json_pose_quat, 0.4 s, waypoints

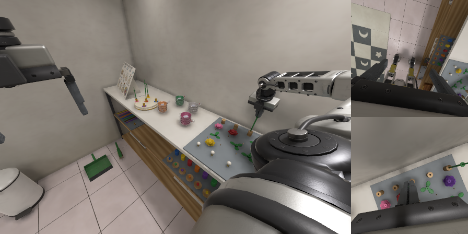R 156 -743 159, -6 -37 -93, -99 15 0, 2. L 404 -14 373, 0 0 -100, 0 -100 0, 110. Base. Head -45 35. Camera 102 -62 505, 58 -58 -57, -71 -71 0
{"right": {"position": [0.156, -0.743, 0.159], "rotation": [0.144, 0.640, -0.744, 0.124], "gripper": 0.002}, "left": {"position": [0.404, -0.014, 0.373], "rotation": [0.000, -1.000, -0.001, 0.000], "gripper": 0.110}, "base": [0.000, 0.000, 0.000], "head": [-0.785, 0.609]}

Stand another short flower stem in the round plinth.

{"right": {"position": [0.217, -0.716, 0.204], "rotation": [0.138, 0.692, -0.695, 0.135], "gripper": 0.000}}
